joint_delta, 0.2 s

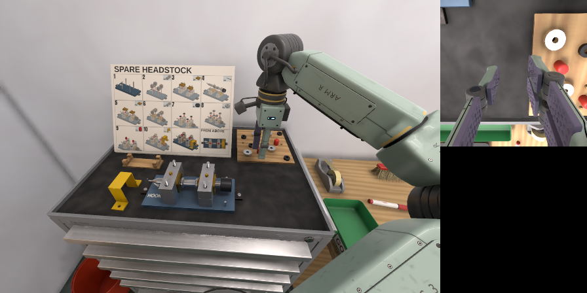R joints 69 110 -64 104 -62 108 -45, 637 -88 1046, 0 1 -100, 100 -2 0, 33. Torso joints 605. Base. Camera 242 6 1349, 79 5 -61, 7 -100 0

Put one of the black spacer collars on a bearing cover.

R514490469445459503420500 B500500500
